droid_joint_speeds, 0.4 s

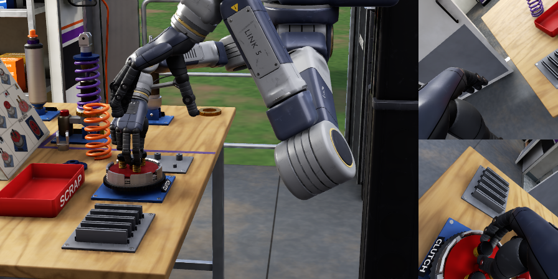R joints 46 64 -89 87 92 -64 -51, 463 -92 86, 0 -1 -100, 8 100 -1, 16, tips 15 32 124, 24 63 124, 6 63 124, -9 40 63, -21 40 57. L joints -86 -67 145 126 86 -112 16, 305 369 328, 0 0 -100, -100 0 0, 96, tips 15 12 123, 21 -106 124, 4 -106 125, -13 -107 122, -28 -104 102. Torso joints 560. Base. Camera 61 1433 603, 14 -95 -29, -99 -15 -1

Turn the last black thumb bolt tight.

[0.26, -0.22, -0.15, 0.59, -1.30, 0.26, 1.97, 0.99, 0.000, 0.000, 0.000, -0.001, -0.003, 0.000, 0.001, -0.004, 0.000, 0.000, 0.001, -0.009, -0.001, -0.001, -0.004, 0.00, 0.00, -0.01, 0.00, -0.01, 0.00, 0.00, 0.00, 0.000, 0.000, 0.000, 0.000, 0.000, 0.000, 0.000, 0.000, 0.000, 0.000, 0.000, 0.000, 0.000, 0.000, 0.000, 0.001, 0.000, 0.000, 0.000]
